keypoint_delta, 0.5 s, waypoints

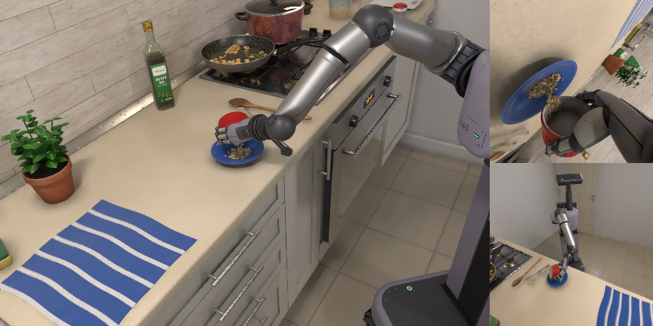R -71 618 981, -13 31 94, -95 24 -21, 81, tips 13 -4 104, 18 94 101, 4 90 106, -10 87 103. Camera 695, -5 60 80, 100 8 0

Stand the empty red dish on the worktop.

R498510491494477501517478514t496518501i497485504m502484501r501494501
